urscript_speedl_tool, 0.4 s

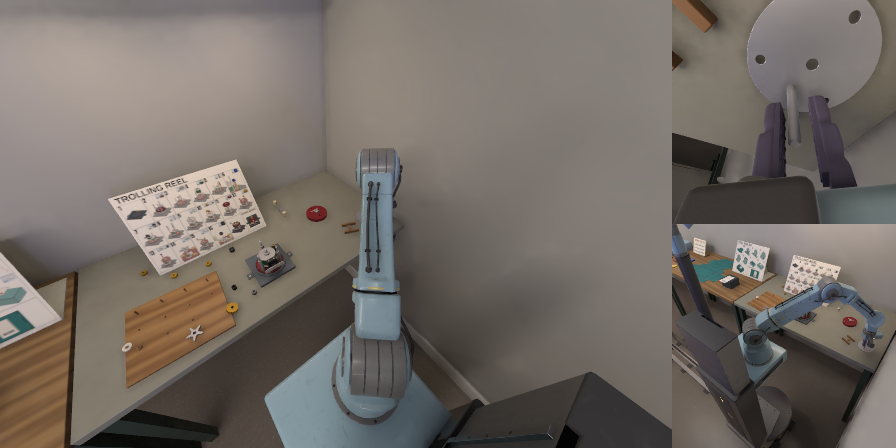R 152 669 747, 0 100 0, 19 0 98, 18. Base. Camera 1512, 0 70 71, 100 0 0

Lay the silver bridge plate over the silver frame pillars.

speedl(in_tool([0.000, 0.005, 0.000, 0.00, 0.00, 0.00]), a=5)
rq_move(193)
set_base([0.000, 0.000, 0.000])
